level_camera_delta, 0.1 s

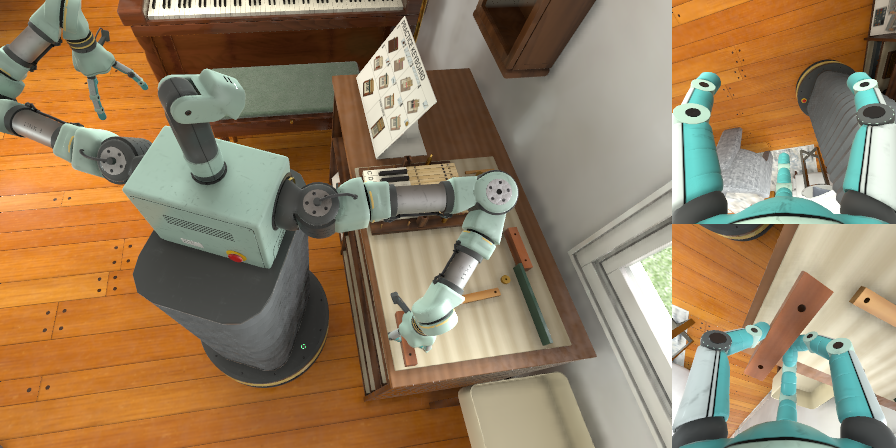R 245 1010 206, 0 100 0, 99 0 13, 20, tips 0 -26 147, 5 12 140, -6 12 140. L -581 782 814, 0 100 0, 91 0 42, 142, tips 0 82 147, 71 -41 147, -71 -41 147. Base. Camera 1082, 4 88 47, 100 -5 0

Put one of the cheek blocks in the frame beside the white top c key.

R500440500500501500485t500529485i485482486m514483487 L500500500 B500500500
